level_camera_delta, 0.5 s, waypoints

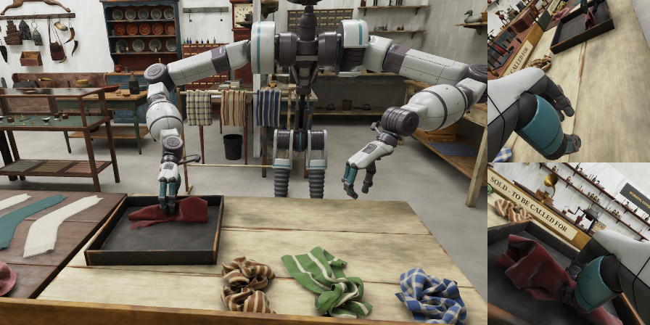R -264 552 999, -1 89 -45, -1 -45 -89, 0, tips 22 47 152, 30 66 154, 6 66 154. L 372 479 971, 0 100 -1, 91 0 41, 35, tips 22 -30 153, 30 -85 155, 6 -86 155. Base. Camera 1402, -1 36 93, 100 2 0

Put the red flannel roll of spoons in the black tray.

R500508511518500499500t501516494i499490496m501496498 L500500500500500500501t500500500i500500500m500500500 B500500500
